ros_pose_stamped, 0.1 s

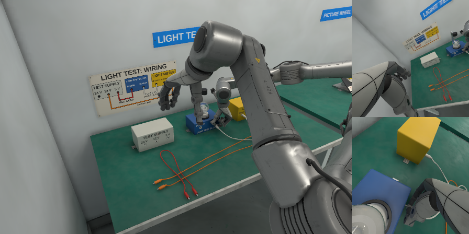R 716 0 37, 29 44 -85, -35 -77 -52, 0, tips 18 41 122, 19 61 123, 7 49 68, -11 47 60. L 446 506 453, 0 0 -100, -100 0 0, 104, tips 9 10 133, 25 -112 135, 7 -113 135, -11 -113 131. Base. Camera 46 898 777, 64 -57 -52, -68 -73 -4
right_pose: {position: {x: 0.7162, y: -0.0001, z: 0.0371}, orientation: {x: -0.937, y: 0.216, z: -0.096, w: 0.258}}
right_gripper: {position: 0.0000}
right_thumb: {thumb_x: 0.0181, thumb_y: 0.0406, thumb_z: 0.1215}
right_index: {index_x: 0.0190, index_y: 0.0613, index_z: 0.1228}
right_middle: {middle_x: 0.0072, middle_y: 0.0491, middle_z: 0.0676}
right_ring: {ring_x: -0.0108, ring_y: 0.0470, ring_z: 0.0603}
left_pose: {position: {x: 0.4462, y: 0.5057, z: 0.4530}, orientation: {x: 0.707, y: -0.707, z: 0.000, w: 0.001}}
left_gripper: {position: 0.1037}
left_thumb: {thumb_x: 0.0088, thumb_y: 0.0099, thumb_z: 0.1331}
left_index: {index_x: 0.0249, index_y: -0.1125, index_z: 0.1348}
left_middle: {middle_x: 0.0065, middle_y: -0.1125, middle_z: 0.1353}
left_ring: {ring_x: -0.0114, ring_y: -0.1132, ring_z: 0.1313}
base: {forward: 0.0000, left: 0.0000, turn_left: 0.000}

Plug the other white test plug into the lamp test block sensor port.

right_pose: {position: {x: 0.7207, y: -0.0041, z: 0.0370}, orientation: {x: -0.937, y: 0.218, z: -0.098, w: 0.257}}
right_gripper: {position: 0.0004}
right_thumb: {thumb_x: 0.0210, thumb_y: 0.0640, thumb_z: 0.1104}
right_index: {index_x: 0.0243, index_y: 0.0388, index_z: 0.1082}
right_middle: {middle_x: 0.0071, middle_y: 0.0491, middle_z: 0.0671}
right_ring: {ring_x: -0.0108, ring_y: 0.0470, ring_z: 0.0604}
left_pose: {position: {x: 0.4474, y: 0.5054, z: 0.4527}, orientation: {x: 0.707, y: -0.707, z: 0.000, w: 0.001}}
base: {forward: -0.0002, left: 0.0000, turn_left: 0.000}
